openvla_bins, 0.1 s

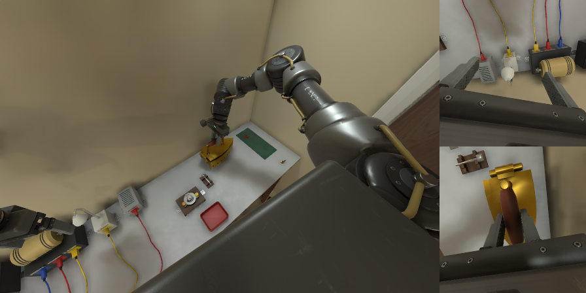R -23 -28 803, -17 72 68, -64 -60 48, 27. L -468 239 400, 0 63 78, -96 21 -17, 110. Base. Camera 761, 0 -63 -78

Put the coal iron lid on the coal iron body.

128 130 131 128 128 128 1 128 128 128 128 128 128 255 128 128 128
